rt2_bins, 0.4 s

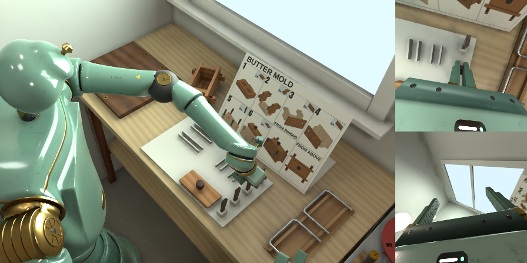R 551 -366 383, 53 59 61, 56 29 -77, 110. L 608 12 71, 29 18 -94, 54 -84 0, 7. Base. Camera 324 -616 1079, 11 64 -76, 99 -17 1

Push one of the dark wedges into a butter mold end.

0 128 128 128 128 128 128 0 128 128 144 128 128 128 255 128 128 128
